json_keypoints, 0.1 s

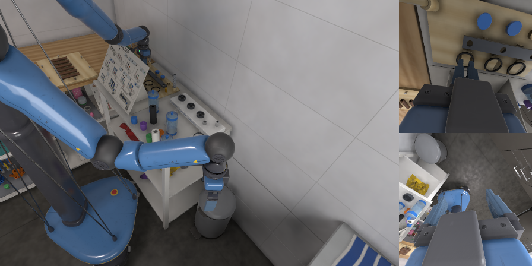R 591 -299 270, 0 0 -100, 0 -100 0, 94. L 250 723 87, -4 -3 -100, 60 -80 0, 12. Base. Camera 479 -669 931, 10 69 -72, 99 -4 11
{"right": {"points": [590.8, -299.1, 390.3, 590.8, -242.2, 270.3, 590.8, -356.2, 270.4]}, "left": {"points": [254.4, 726.4, 207.1, 259.2, 710.2, 87.2, 239.9, 735.8, 87.3]}, "base": [0.0, 0.0, 0.000]}

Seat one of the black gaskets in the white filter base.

{"right": {"points": [591.5, -299.7, 389.7, 591.4, -242.7, 269.7, 591.4, -356.7, 269.7]}, "left": {"points": [255.0, 726.0, 207.4, 259.8, 709.8, 87.5, 240.6, 735.4, 87.5]}, "base": [0.1, -0.1, 0.000]}
